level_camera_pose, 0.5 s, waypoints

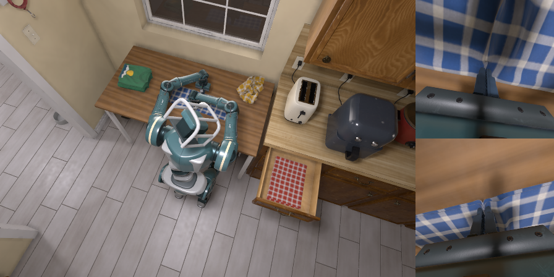R -57 1461 944, 7 98 19, -93 -1 37, 4. L -10 1464 1072, -2 100 -6, -94 0 35, 1. Base. Camera 2278, 2 91 42, 100 -2 0
R486865486507598519407499537004 L497866518498600494406500535001 B500500500

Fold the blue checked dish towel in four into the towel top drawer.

R485865485506598518407499536005 L497863518500600497406501535019
